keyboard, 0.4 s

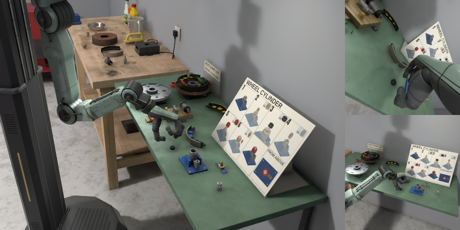R 4 802 1203, 17 94 -31, 95 -7 30, 19, tips 22 30 129, 23 83 130, 8 53 90, -13 48 80. Base. Camera 1728, 1 49 87, 100 -2 0

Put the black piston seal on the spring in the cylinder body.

> d10 f29 w4 q1
